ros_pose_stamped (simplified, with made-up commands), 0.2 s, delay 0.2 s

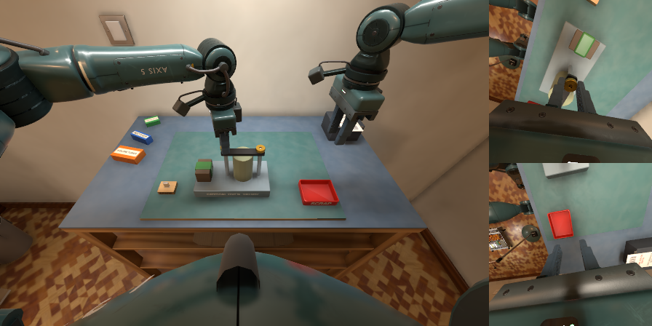R 463 -232 217, 0 0 -100, 100 4 0, 35. L 485 42 167, 0 0 -100, 98 21 0, 23. Base. Head -1 46. Camera 109 -2 492, 69 -2 -72, -2 -100 0
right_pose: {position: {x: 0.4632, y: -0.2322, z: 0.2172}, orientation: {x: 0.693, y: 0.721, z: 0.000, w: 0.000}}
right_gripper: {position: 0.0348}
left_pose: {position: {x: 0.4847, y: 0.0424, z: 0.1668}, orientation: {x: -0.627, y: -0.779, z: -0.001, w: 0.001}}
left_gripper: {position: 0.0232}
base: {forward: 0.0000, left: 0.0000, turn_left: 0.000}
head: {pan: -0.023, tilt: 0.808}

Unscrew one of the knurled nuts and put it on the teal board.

right_pose: {position: {x: 0.4633, y: -0.2319, z: 0.2171}, orientation: {x: 0.693, y: 0.721, z: 0.000, w: 0.000}}
left_pose: {position: {x: 0.4845, y: 0.0425, z: 0.1653}, orientation: {x: -0.790, y: -0.613, z: -0.001, w: 0.002}}
left_gripper: {position: 0.0382}
base: {forward: 0.0000, left: 0.0001, turn_left: 0.000}
